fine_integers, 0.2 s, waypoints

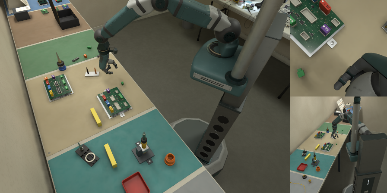R 588 237 78, -25 -55 -80, 33 73 -60, 15, tips 14 26 124, 15 68 126, 6 44 74. Base. Camera -47 902 849, 35 -57 -75, -85 -53 1
58847,23673,7770,-6066,-27975,9322,1518,1419,2579,12398,1545,6805,12566,640,4389,7438,0,0,0

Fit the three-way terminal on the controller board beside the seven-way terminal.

58546,23860,7634,-6305,-28159,9095,1497,1440,2589,12400,1604,6828,12573,636,4396,7373,22,0,-1
